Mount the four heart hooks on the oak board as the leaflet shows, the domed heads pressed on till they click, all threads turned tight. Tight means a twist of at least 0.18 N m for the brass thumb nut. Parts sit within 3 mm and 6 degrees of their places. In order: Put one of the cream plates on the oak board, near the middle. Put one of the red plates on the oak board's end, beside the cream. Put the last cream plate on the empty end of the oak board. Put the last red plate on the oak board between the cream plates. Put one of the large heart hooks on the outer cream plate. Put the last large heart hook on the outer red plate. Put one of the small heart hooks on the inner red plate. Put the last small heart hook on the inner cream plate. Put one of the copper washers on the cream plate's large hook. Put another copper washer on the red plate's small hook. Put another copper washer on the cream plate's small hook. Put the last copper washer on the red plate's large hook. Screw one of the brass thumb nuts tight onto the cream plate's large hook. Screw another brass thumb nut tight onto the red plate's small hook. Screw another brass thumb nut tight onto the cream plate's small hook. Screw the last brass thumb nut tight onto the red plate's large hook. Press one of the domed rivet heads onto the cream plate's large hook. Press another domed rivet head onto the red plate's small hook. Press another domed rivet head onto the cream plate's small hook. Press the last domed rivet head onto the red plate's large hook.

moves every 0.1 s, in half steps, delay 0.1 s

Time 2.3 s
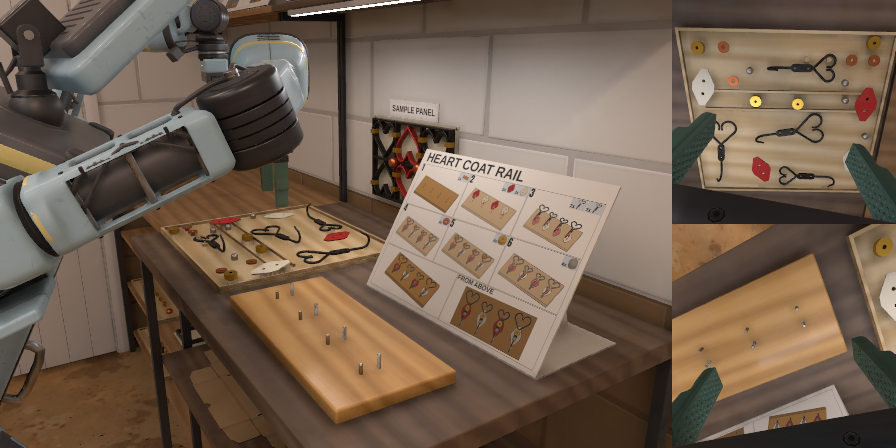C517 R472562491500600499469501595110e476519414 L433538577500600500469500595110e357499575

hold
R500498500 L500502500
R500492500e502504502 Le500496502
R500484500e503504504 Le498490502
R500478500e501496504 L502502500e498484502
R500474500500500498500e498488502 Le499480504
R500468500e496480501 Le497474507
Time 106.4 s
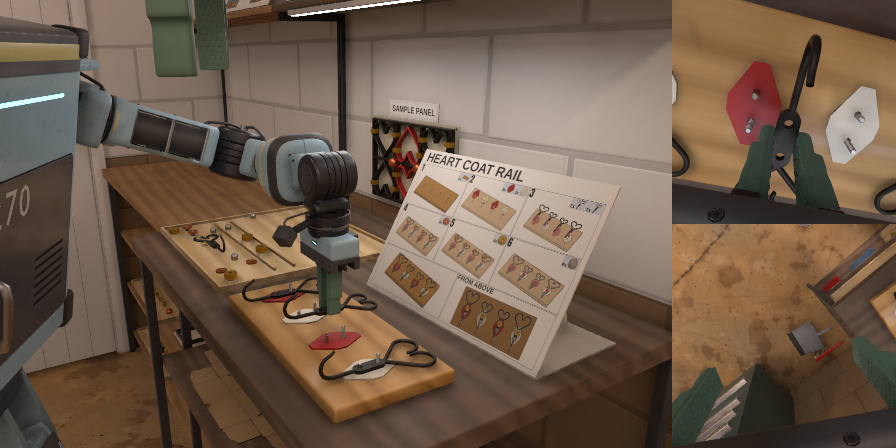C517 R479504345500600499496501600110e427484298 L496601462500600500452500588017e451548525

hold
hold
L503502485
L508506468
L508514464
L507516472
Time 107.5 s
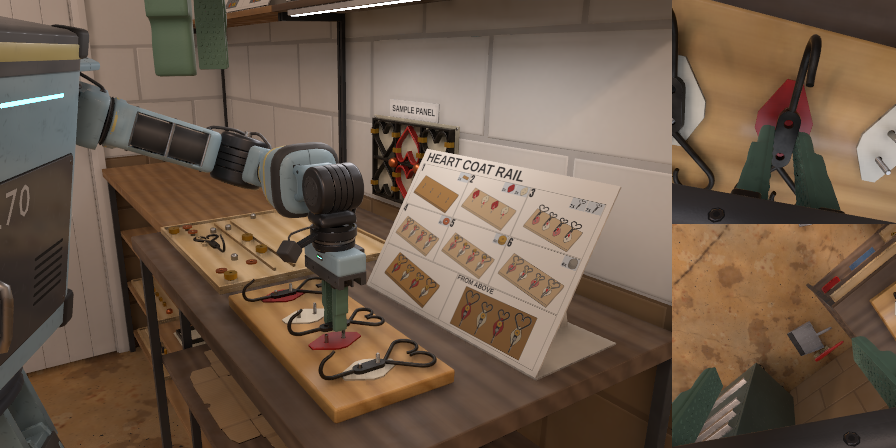C517 R479504345500600499496501600110e427484298 L498605454500600500452500588017e454550518

L500502500500498500500
L500504500
L500504500
L500504500
L500504500
L500506500
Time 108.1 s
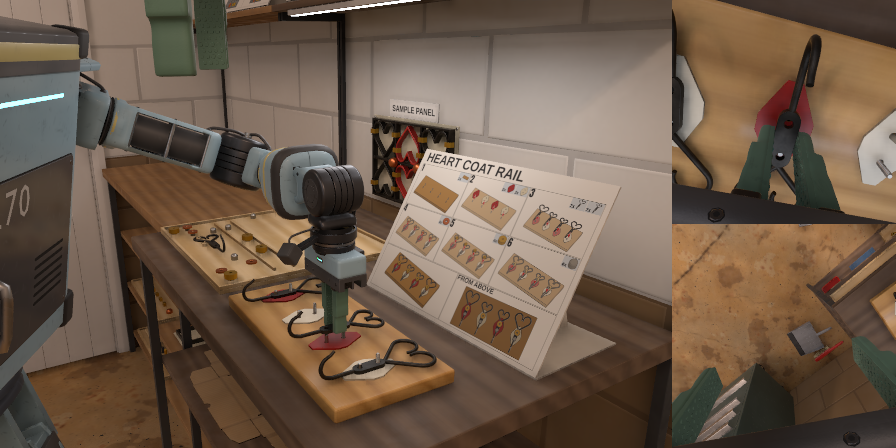C517 R479504345500600499496501600110e427484298 L498606454500600500451500587017e454551518

L500506500
L500506500
L500504500
L500504500
L500508500
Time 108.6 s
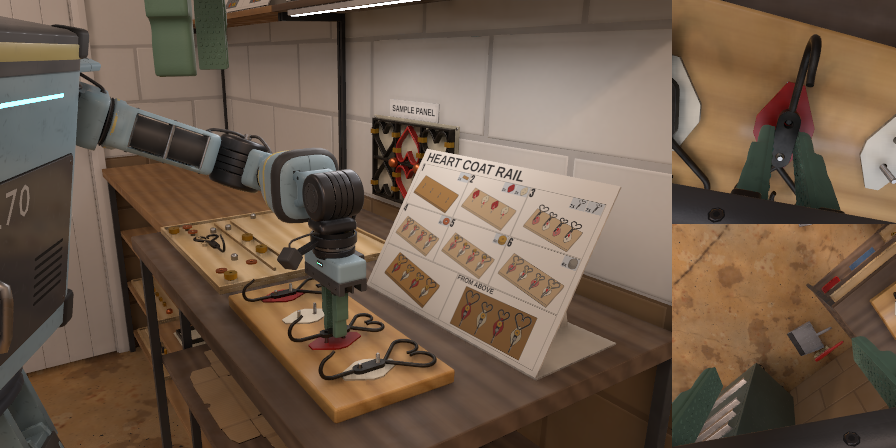C517 R479504345500600499496501600110e427484298 L498607454500600500451500587017e454551518

L500510500
L500510500
L500508500
L500506500
L500504500
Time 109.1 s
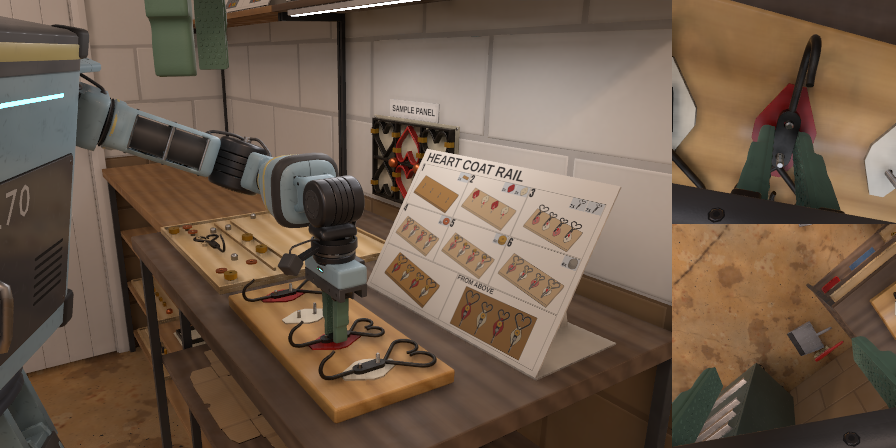C517 R479504345500600499496501600110e427484298 L498610454500600500451500587017e453553517

hold
hold
L500502500500500500510
hold
L500502500
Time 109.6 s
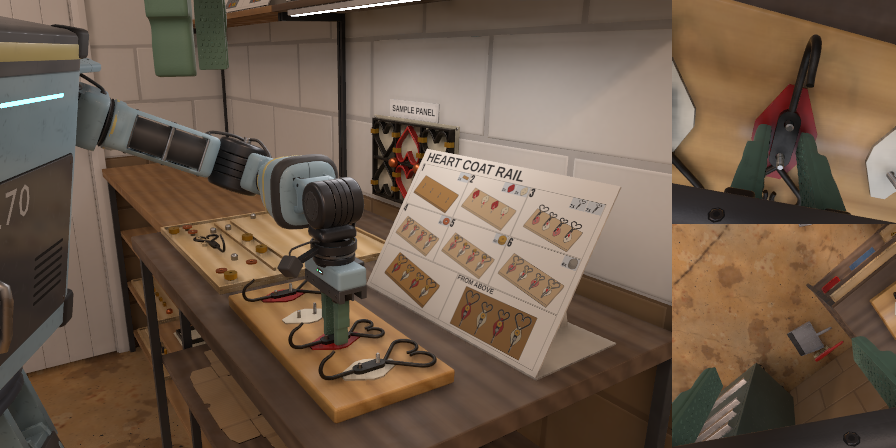C517 R479504345500600499496501600110e427484298 L498610454500600500451500587027e453553517

hold
L498488502
L494468509e502480514
L483456530500504500507
L468456557500512502500
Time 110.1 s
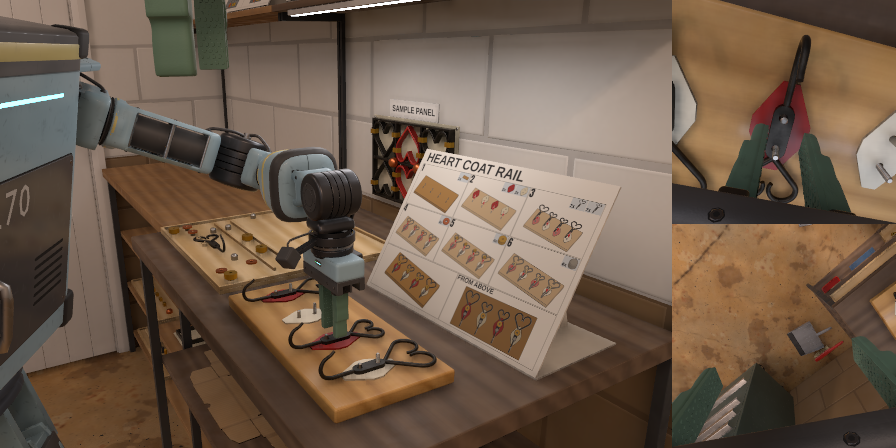C517 R479504345500600500496500600110e427484298 L497606456501600500451500587028e453551519

L455468579500522502500
L449482590500530500500
L444494595500534500500
L446498595500536502500
L446498595500536502500e429472582
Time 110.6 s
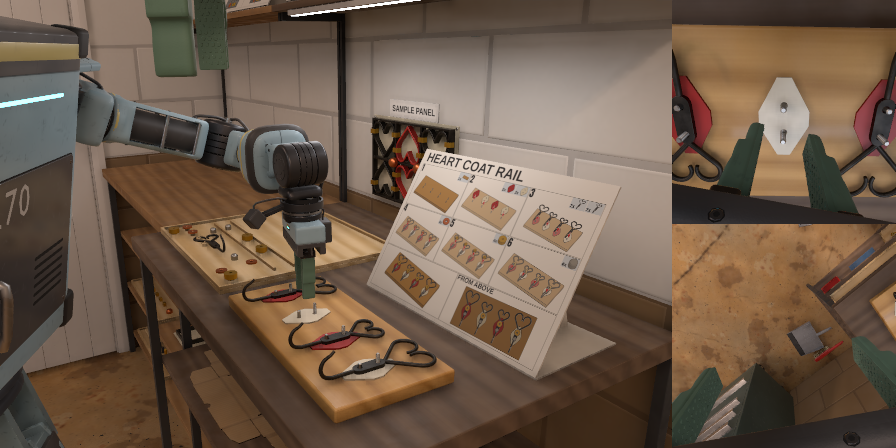C517 R479504345500600500496500600110e427484298 L483600479501600500475500597034e442546540

L444498595500536502500
L446498595500536502500
L446496595500536500500
L446496595500536500500
L446498593500536502500
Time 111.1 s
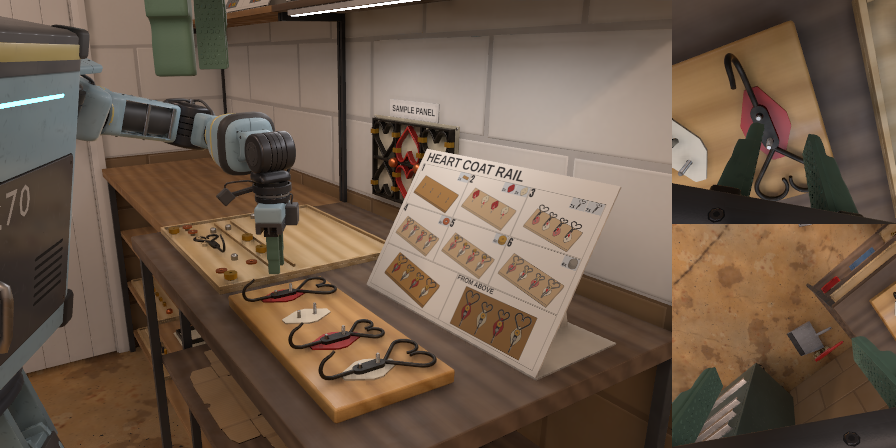C517 R479504345500600500496500600110e427484298 L470599502501600500506500600034e420538561

L446498593500536502500
L446498595500536500500
L446498595500536500500
L446496595500536500500
L446496595500536500500
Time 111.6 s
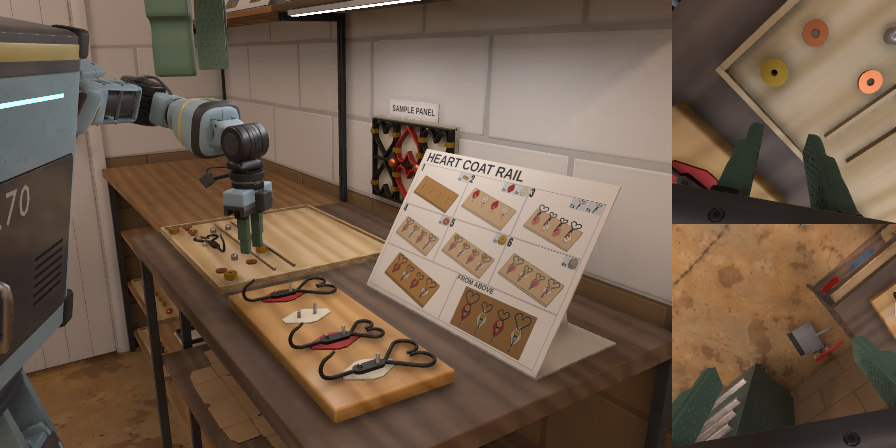C517 R479504345500600500496500600110e427484298 L453598531500600500543500590034e393526571

L446498595500536502500
L446498595500538502500
L446496593500538500500e429462490
L446500593500536500500
L448510593500536500500
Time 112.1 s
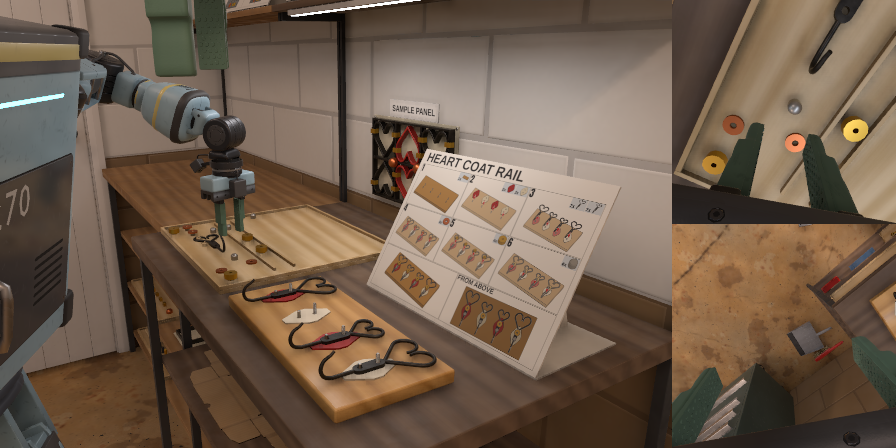C517 R479504345500600500496500600110e427484298 L438597557500600500571500570034e370513570

L449528589500534500500
L452544584500528500500
L460550568500520500500
L472542550
L483528530502502500500
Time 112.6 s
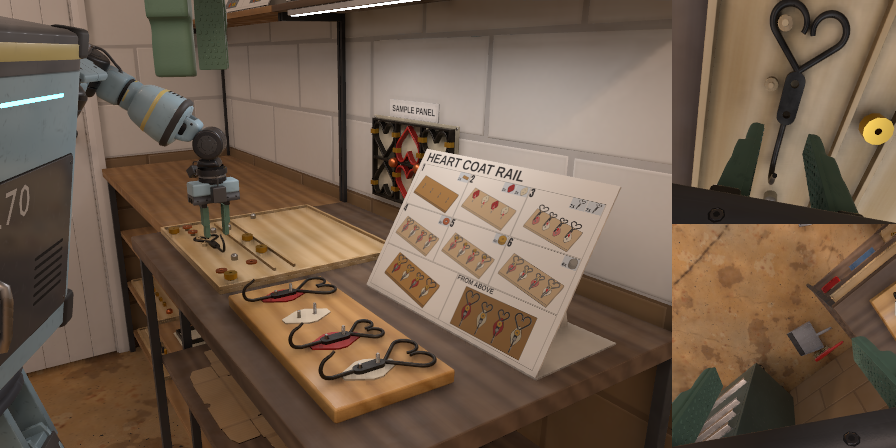C517 R479504345500600500496500600110e427484298 L426607579500600499586501551034e363508568

L492512512
hold
hold
L500508500500502500500
L500516498
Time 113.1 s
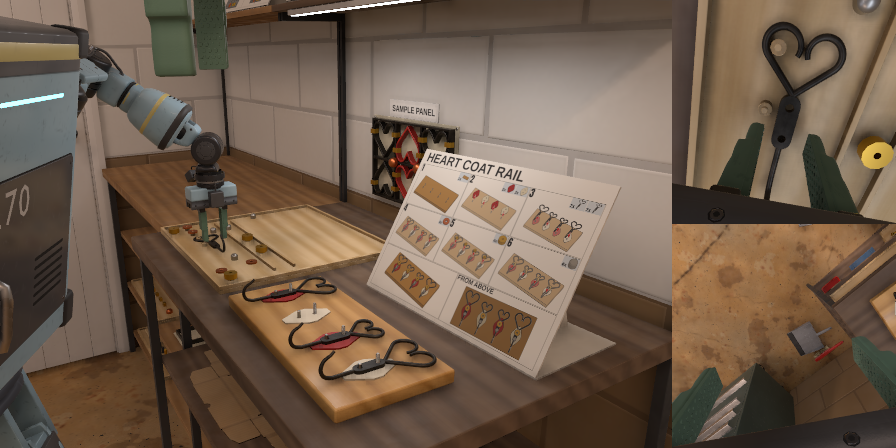C517 R479504345500600500496500600110e427484298 L424609582500600500586500550034e364508569

L502520498
L502518500
L500512500
hold
L500502500
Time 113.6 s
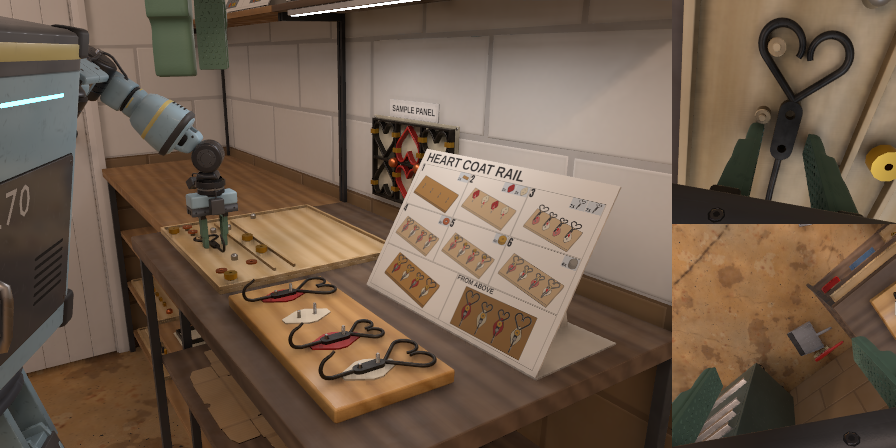C517 R479504345500600499496501600110e427484298 L424614581500600500587500550034e366510569

L500500500500502500474
L500500500
hold
hold
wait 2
L505482495e489500498
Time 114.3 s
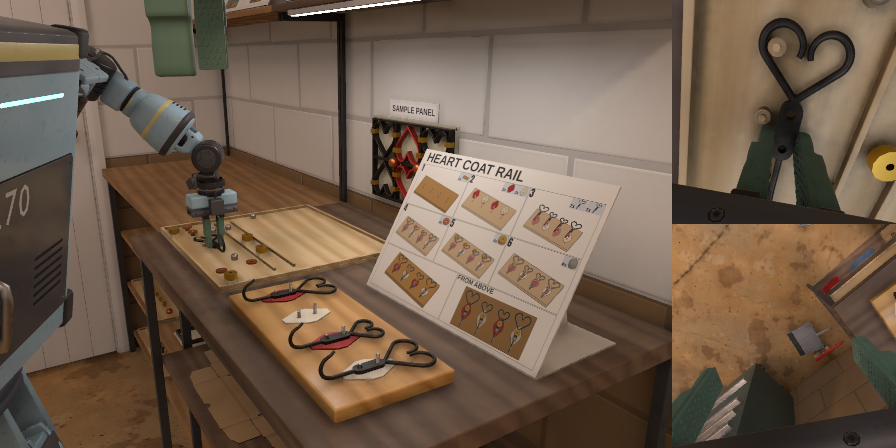C517 R479504345500600499496501600110e427484298 L424614581500600500587500549017e366510569

L512464486
L528464462500510500500
L542472440500522500500
L552482430500530500500
L552490430500532500500
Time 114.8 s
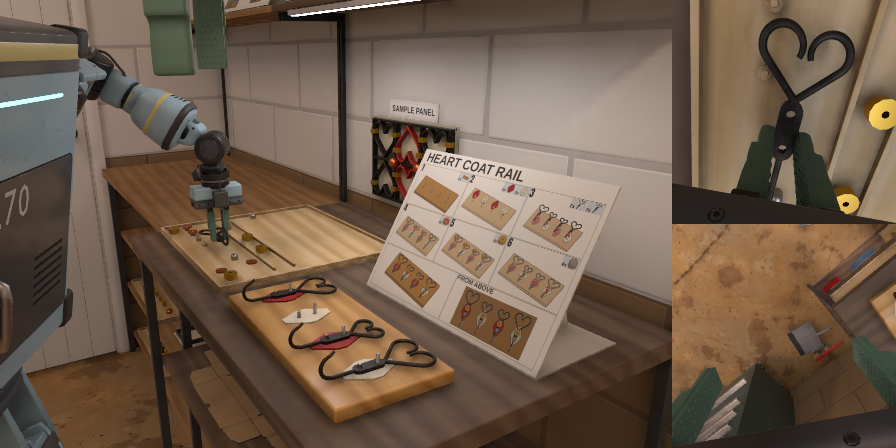C517 R478504345500600499496501600110e427484298 L430607573500600500591500542017e365510569

L550494430500534500500
L550494430500536500500
L551492432500536500500
L551492432500534500500
L551494432500534500500
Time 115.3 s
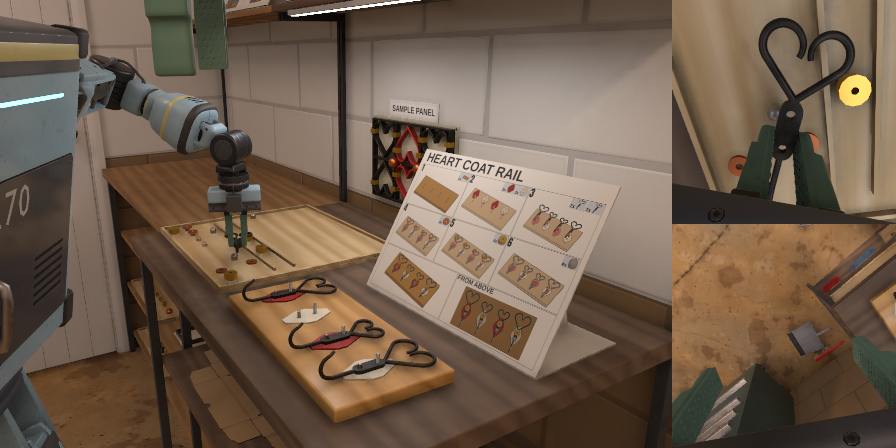C517 R479504345500600499496501600110e427484298 L444605554500600500599500510017e377517571

L550494430500536500500
L550494430500536500500
L548494430500534500500
L551494432500534500500
L551494432500536500500e572528483
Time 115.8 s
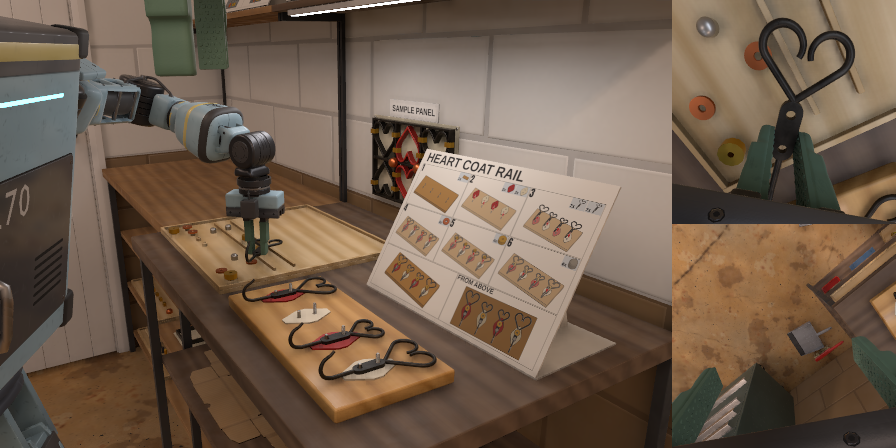C517 R479504345500600499496501600110e427484298 L458603535500600500597500477017e393527571

L550492430500536500500
L551492432500534500500
L548494430500534500500
L546494429500534498500
L539496426500534498500
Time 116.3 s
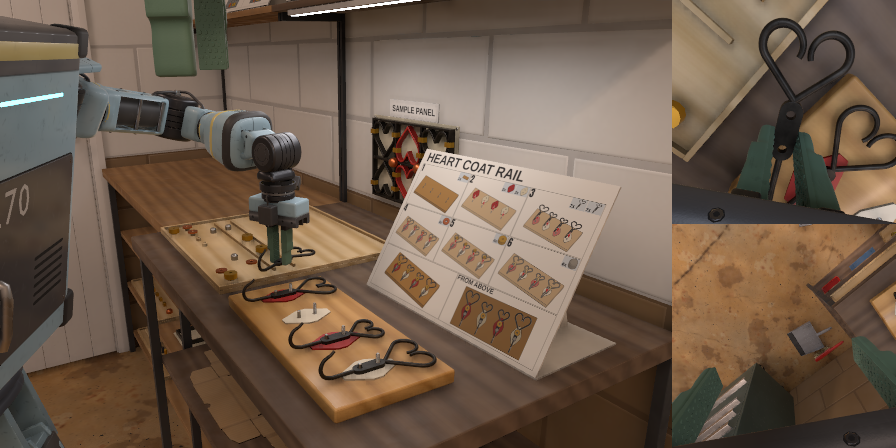C517 R479504345500600499496501600110e427483298 L472601516499600500584501446017e413535564

L533496423500534500500
L524498418500536500500
L513500416500536500500
L501502414500534500500e553510458
L491504416500530500500
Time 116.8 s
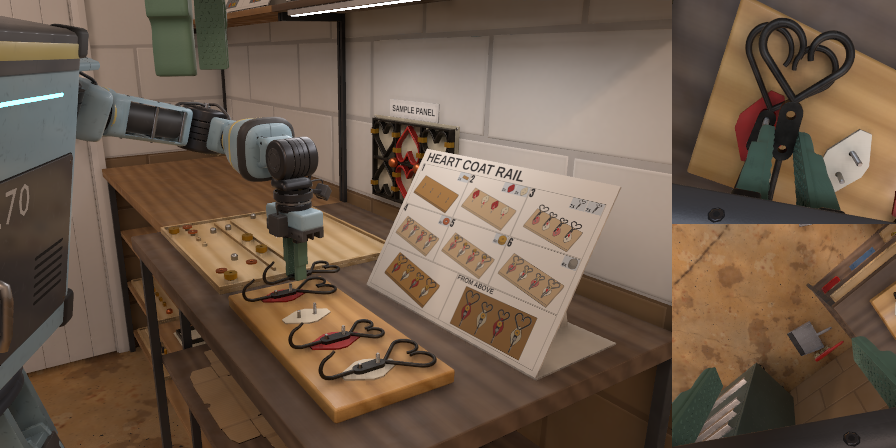C517 R479504345500600499496501600110e427483298 L480601494500600500561500421017e430540553

L488510433500520500500
L492514455
L496510476
hold
hold
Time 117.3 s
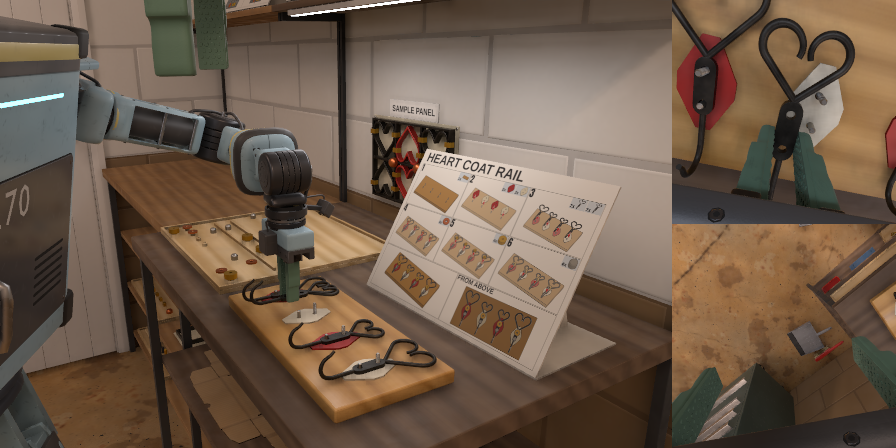C517 R479504345500600499496501600110e427484298 L478603479500600500548500412017e439543545

hold
L511500494500502500500
L522502486
L525504483
L524504486500500498500
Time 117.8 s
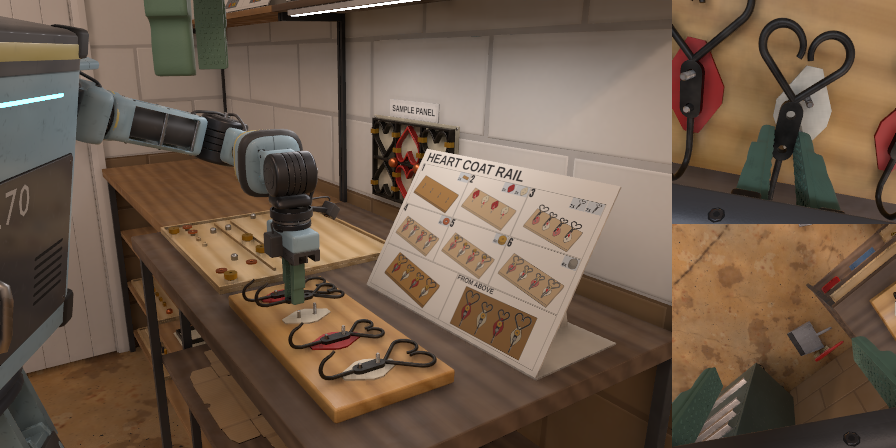C517 R479504345500600499496501600110e427484298 L481604477499600500548500412017e440544543

L514502489
L506500497
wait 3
L500500500
hold
L500502500
L500504500
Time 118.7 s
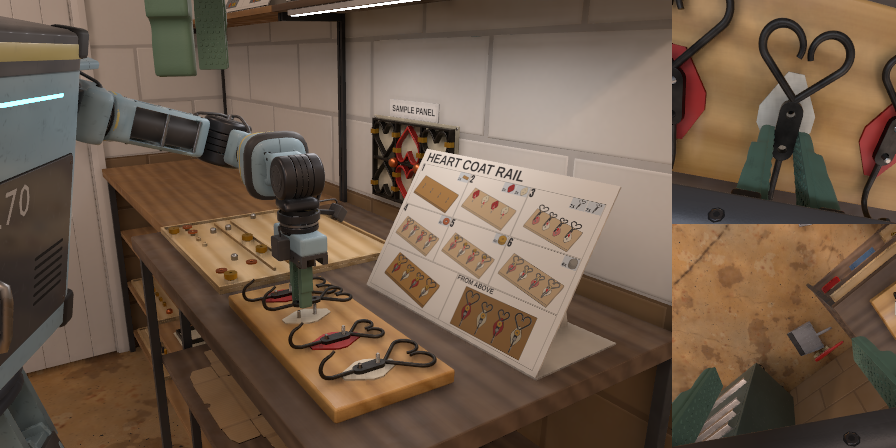C517 R479504345500600499496501600110e427484298 L483604475500600500548500412017e442544540

L500504500
L500504500
L500506500
L500506500
L500504500
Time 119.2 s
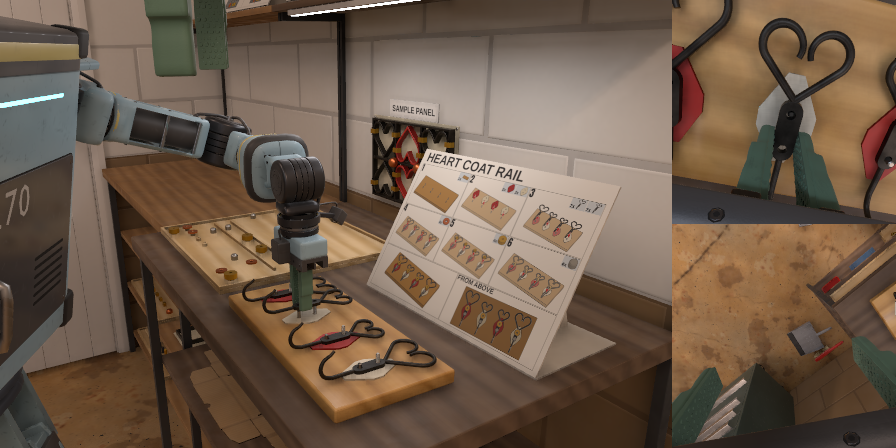C517 R479504345500600499496501600110e427484298 L483606475500600500548500412017e442545540

L500504500
L500506500
L500506500
L500508500
L500510500
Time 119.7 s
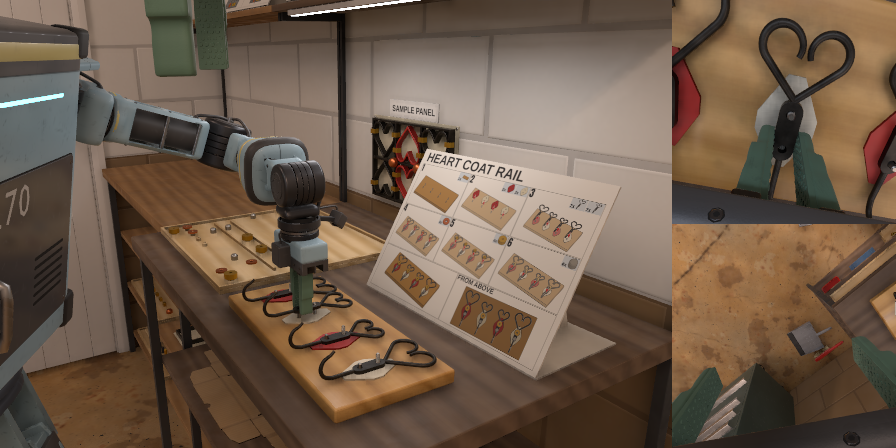C517 R479504345500600499496501600110e427484298 L483607475500600500548500412017e442546540

L500510500
L500508500
L500506500
L500504500
hold
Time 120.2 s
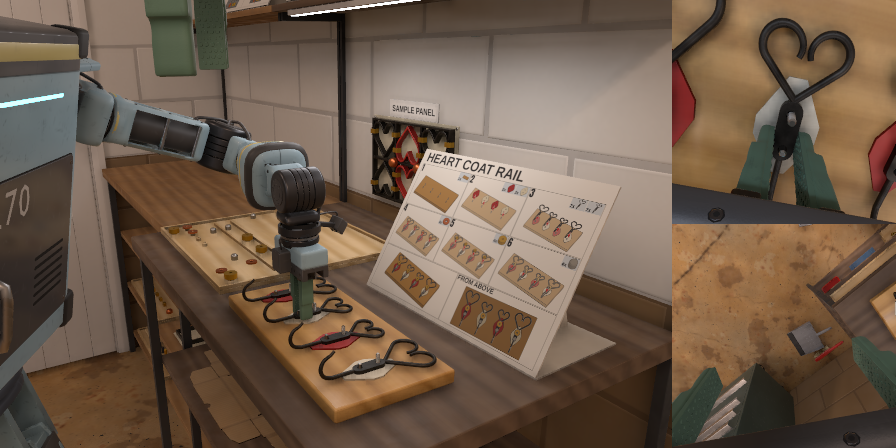C517 R479504345500600499496501600110e427484298 L483610475500600500548500412017e442547540

hold
L500500500500500500510
L500500500500500500509
hold
hold
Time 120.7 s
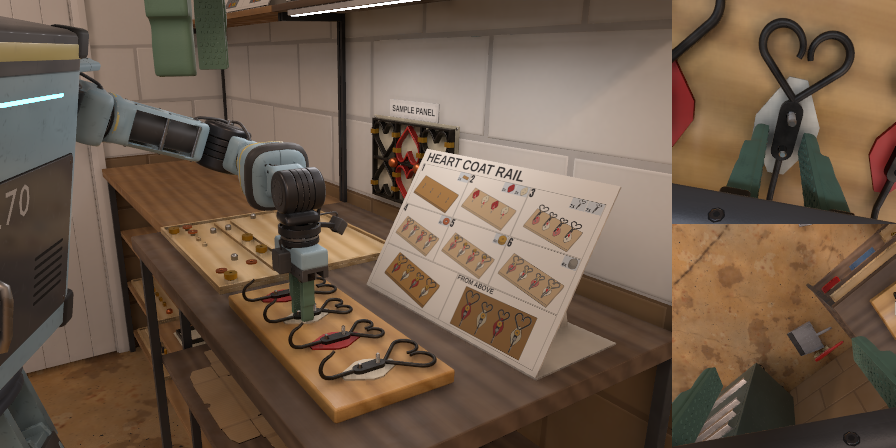C517 R479504345500600499496501600110e427484298 L483610475500600500548500412026e442547540

L500498500
L497480505
L492460514500494500514
L482452534500472500500
L469456552500448500500
L462472562500430500500
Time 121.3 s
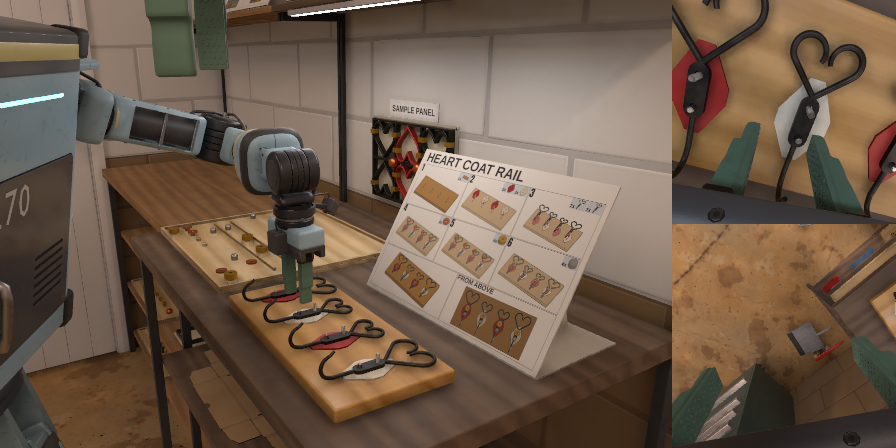C517 R479504345500600500496500600110e427484298 L481602480501600500560500420040e440544544

L462490562500420502500
L464500559500418502500e447486546
L464500559500418500500
L464500559500416500500
L462502560500418500500
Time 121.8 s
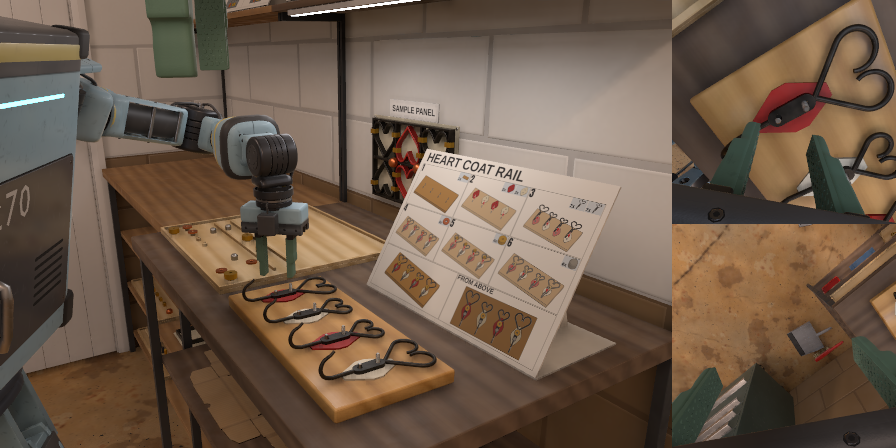C517 R479504345500600500496500600110e427484298 L470599497500600500599500484040e425540557

L460504558500418500500
L459508556500418500500
L459510556500416500500
L457510555500418500500
L455510553500418500500
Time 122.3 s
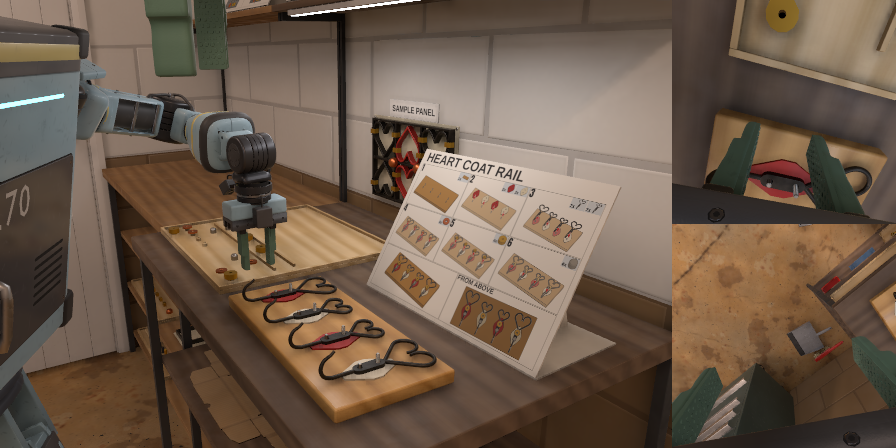C517 R479504345500600500496500600110e427484298 L459601513501600500581499559040e407535566

L455512553500418500500
L452512551498418500500
L452510551498416500500
L450510552500416500500
L450512550500418502500
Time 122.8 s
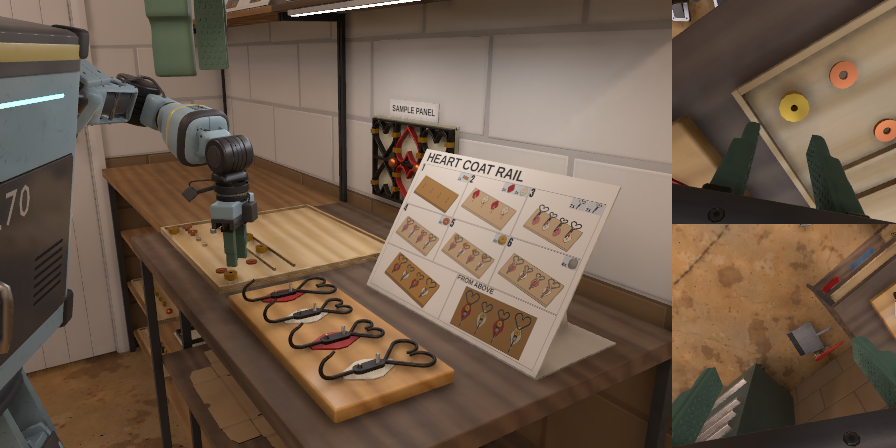C517 R479504345500600500496500600110e427484298 L446604527500600500515500599040e389525571

L450514550500418500500
L454514549500424500500
L461520542500448500500e461476497
L469524530500474500500
L485516517
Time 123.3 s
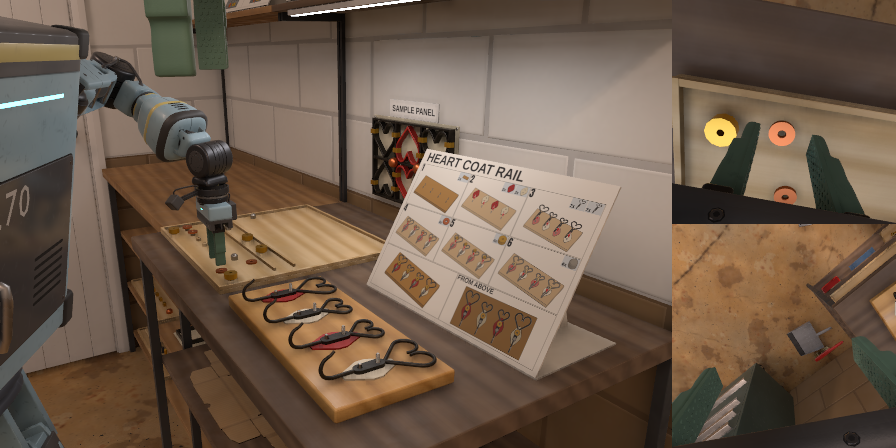C517 R479504345500600500496500600110e427484298 L434608540500600500454500589040e376515571

hold
L500500500500500500500
hold
L502500498
L509504496
L517510493
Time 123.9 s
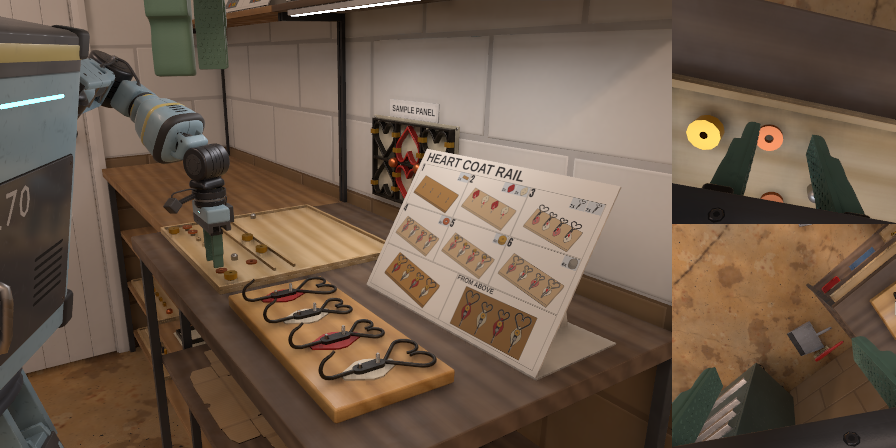C517 R479504345500600499496501600110e427484298 L433610541500600500452500588040e374514571

L517516493
L513518496
L508512499
hold
hold
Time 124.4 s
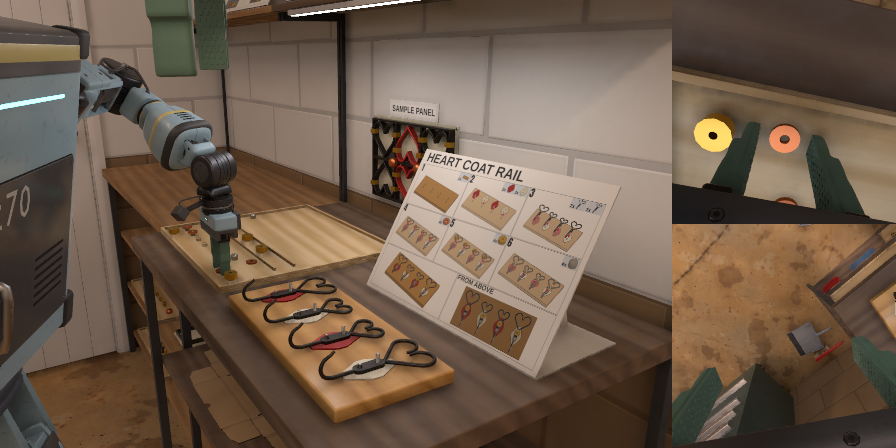C517 R479504345500600499496501600110e427484298 L436613540500600500452500588040e379518571

L500500500500500500473
hold
hold
hold
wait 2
L506484491
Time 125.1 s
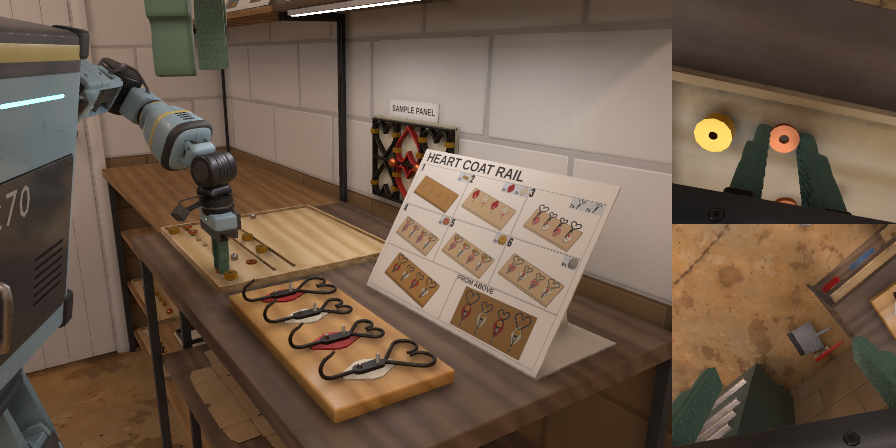C517 R479504345500600499496501600110e427484298 L436613540500600500452500588024e379518571

L518468476
L540468450
L558478427
L564484415
L566486415
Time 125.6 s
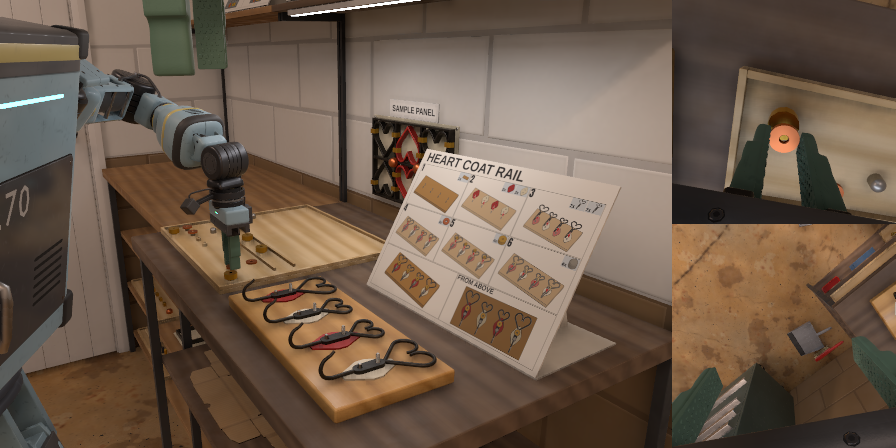C517 R479504345500600499496501600110e427484298 L446607527500600500452500588024e386524571

L568486415
L566486413
L566488413e600544457
L566488415e599536450
L566492415e593534442
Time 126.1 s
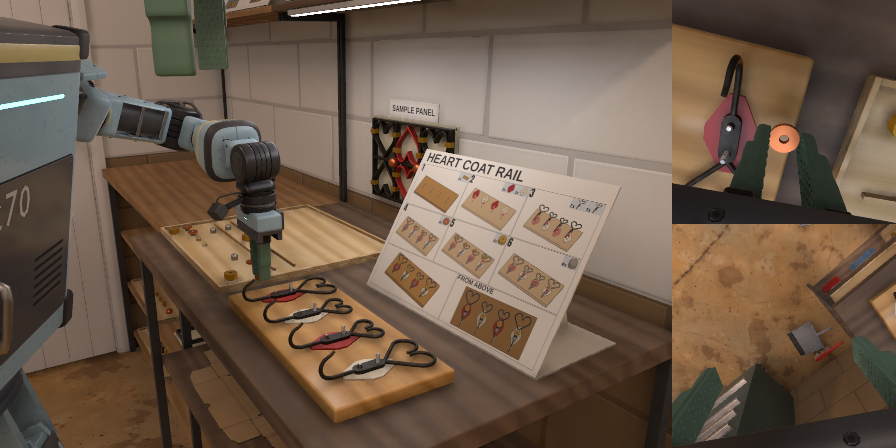C517 R479504345500600499496501600110e427484298 L464603503500600500452500588024e412539564

L566496415e589532433
L566498413e584526428
L567498413
L566500415
L566500415
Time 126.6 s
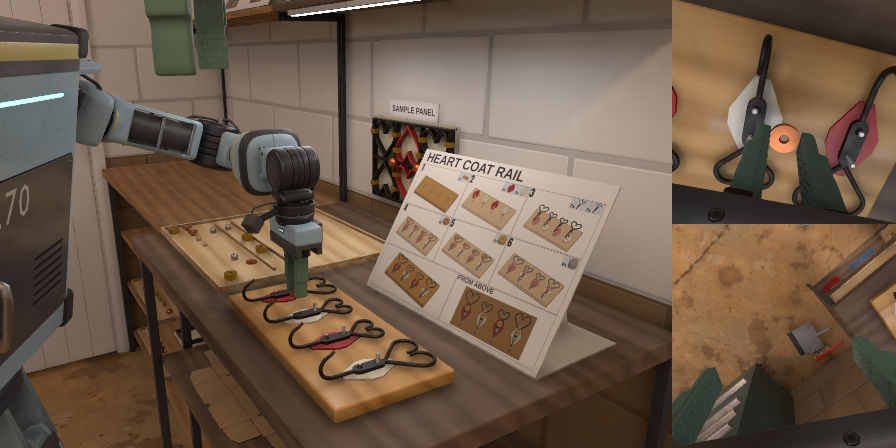C517 R479504345500600499496501600110e427483298 L483602479500600500452500588024e437547545

L566500413
L567498413
L567498413
L566500415e547488402
L566502415e541484399
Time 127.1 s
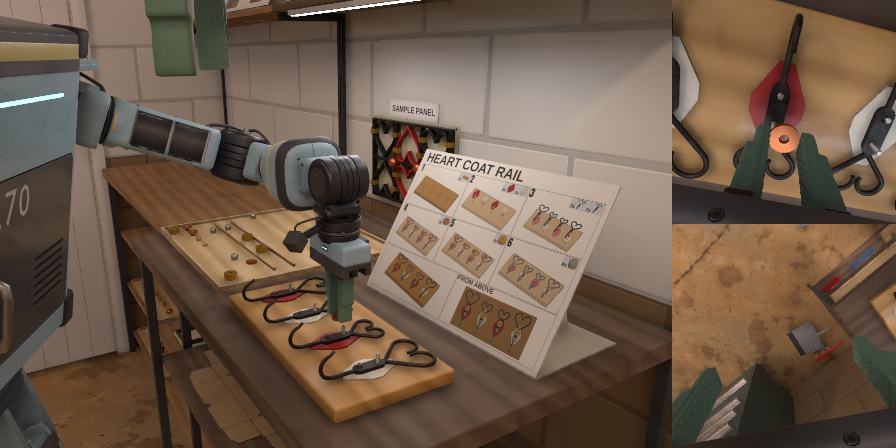C517 R479504345500600499496501600110e427483298 L501602456499600500452500588024e454549520

L565502419
L551504434
L537502455
L518502478
hold
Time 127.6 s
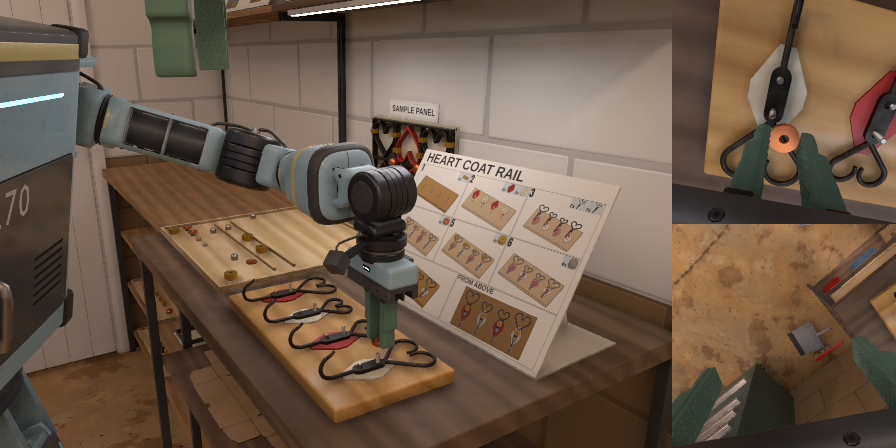C517 R479504345500600499496501600110e427483298 L514603438500600500452500588024e461546495

hold
L500500502
hold
L499500496
L497502492
L496502491
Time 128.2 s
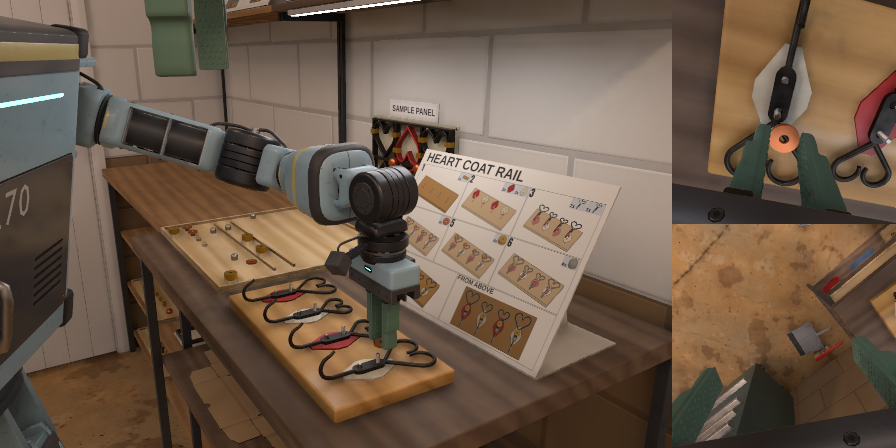C517 R479504345500600499496501600110e427483298 L515603438500600500452500588024e462546494

L496502491
L497502492
L497504492
L497504492
L497506494
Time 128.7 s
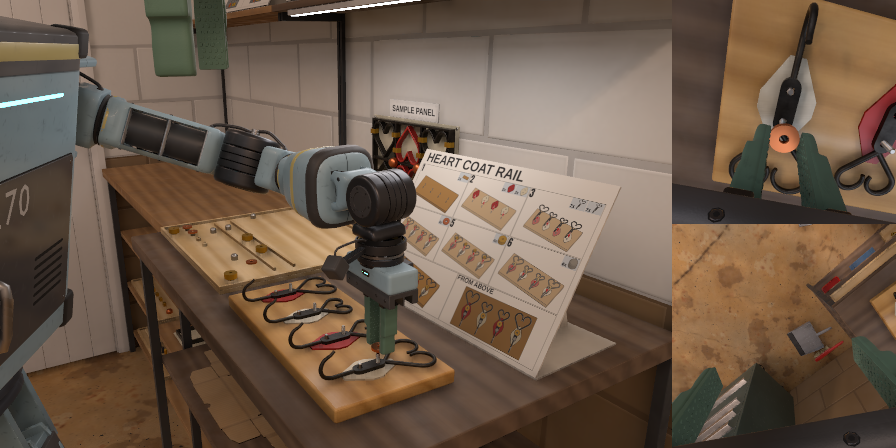C517 R479504345500600499496501600110e427483298 L514604435500600500452500588024e461546492

hold
L500504500
L500504500
L500506500
L500508500
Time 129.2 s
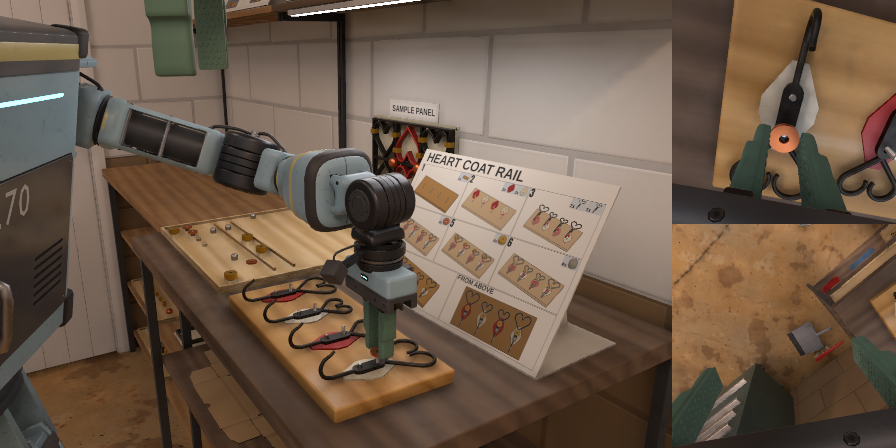C517 R479504345500600499496501600110e427483298 L513605435500600500452500588024e461547491

L500510500
L500512502
L500510502
L500508502
L500508502
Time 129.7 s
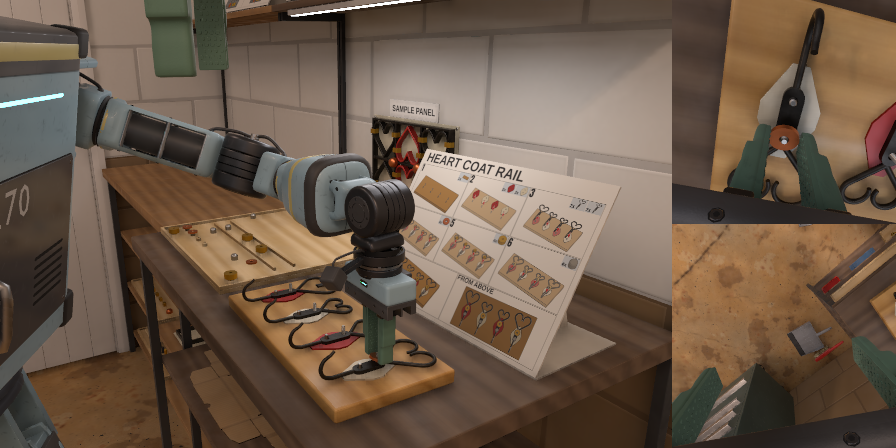C517 R479504345500600499496501600110e427484298 L513607434500600500452500588024e461548491

L502508502
L502508502
hold
hold
L500500500
hold
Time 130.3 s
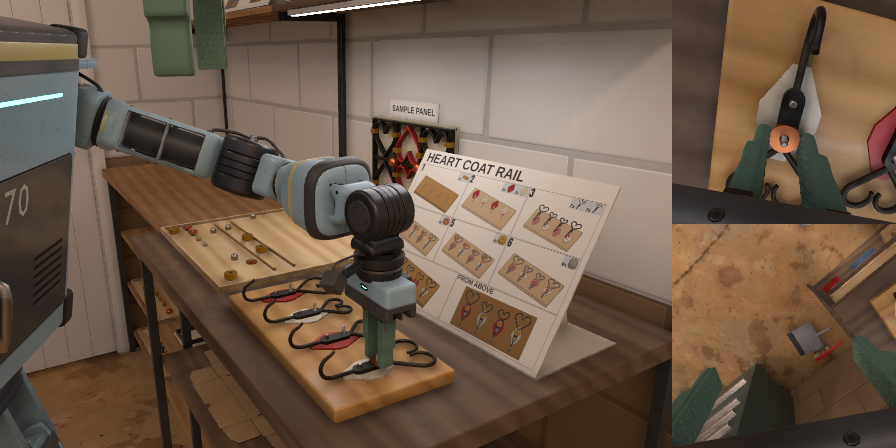C517 R478504345500600499496501600110e427483298 L513608434500600500452500588024e461548491

hold
hold
L500500500500500500510
hold
hold
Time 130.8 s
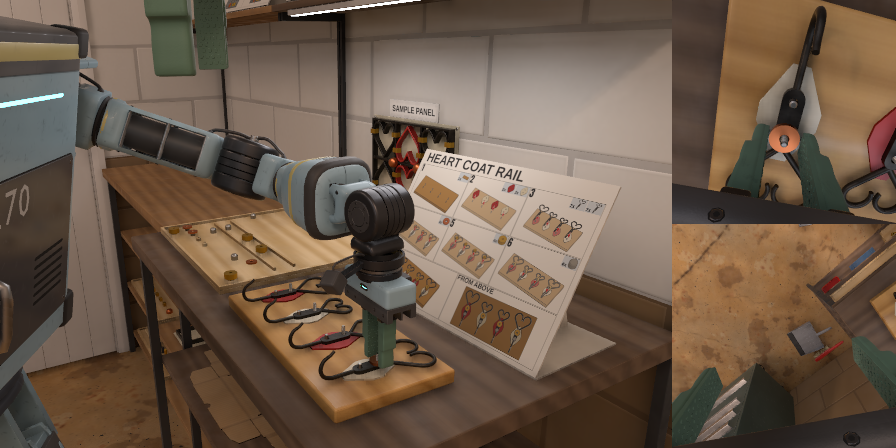C517 R479504345500600499496501600110e427484298 L513608434500600500452500588033e461548491

hold
L498494502
L496478511
L487466529500500500507
L472466556
L459476579
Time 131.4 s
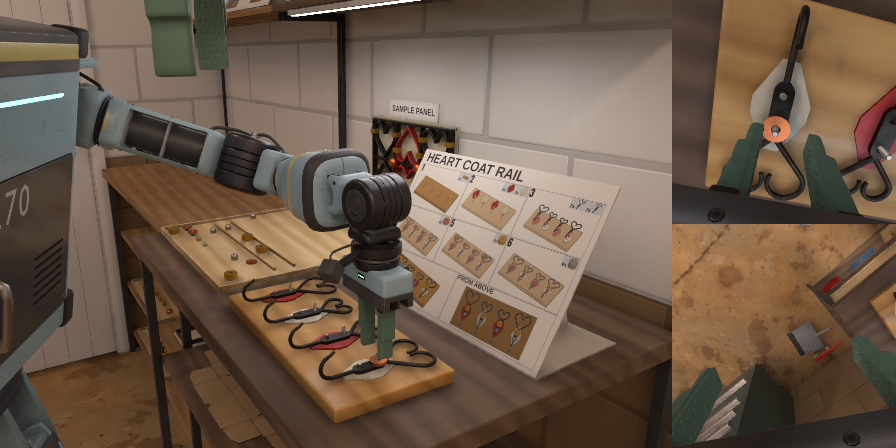C517 R479504345500600500496500600110e427483298 L512605436500600500452500588035e461547495

L453488590500500502500
L450498594e466502602
L450502594
L450502592
L450502592
